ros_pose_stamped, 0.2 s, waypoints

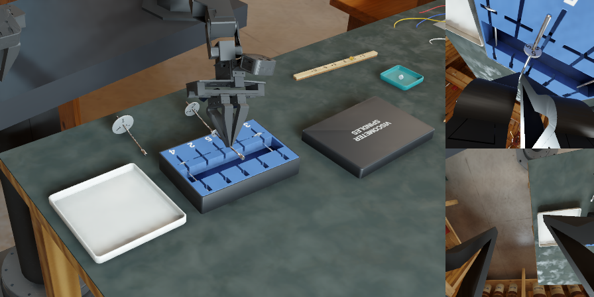R 406 -251 234, -2 -5 -100, 3 100 -5, 66. L 630 73 84, 50 -36 -78, 19 93 -31, 2. Camera 1256 -595 744, -56 58 -60, 70 71 3
right_pose: {position: {x: 0.4056, y: -0.2505, z: 0.2343}, orientation: {x: -0.017, y: -0.999, z: 0.026, w: 0.011}}
right_gripper: {position: 0.0660}
left_pose: {position: {x: 0.6302, y: 0.0732, z: 0.0843}, orientation: {x: 0.050, y: 0.943, z: -0.178, w: 0.276}}
left_gripper: {position: 0.0021}

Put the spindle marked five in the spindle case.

right_pose: {position: {x: 0.4057, y: -0.2506, z: 0.2343}, orientation: {x: -0.017, y: -0.999, z: 0.026, w: 0.011}}
left_pose: {position: {x: 0.6370, y: 0.0794, z: 0.0755}, orientation: {x: 0.049, y: 0.944, z: -0.178, w: 0.274}}
left_gripper: {position: 0.0000}
